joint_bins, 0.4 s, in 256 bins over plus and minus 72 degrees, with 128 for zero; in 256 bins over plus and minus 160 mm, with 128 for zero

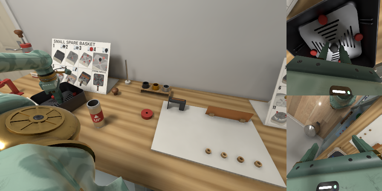R joints 143 50 -86 112 -106 146 -167, 347 -222 349, 0 0 -100, 0 100 0, 110. L joints 76 124 -93 80 132 -83 142, 111 738 43, 1 0 -100, -26 -97 0, 33. Torso joints 281. Base. Head 52 37. Camera 144 68 450, 49 62 -61, 78 -62 0

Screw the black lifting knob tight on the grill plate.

128 128 128 128 128 128 128 255 128 128 128 128 128 128 128 1 128 128 128 128 128 128
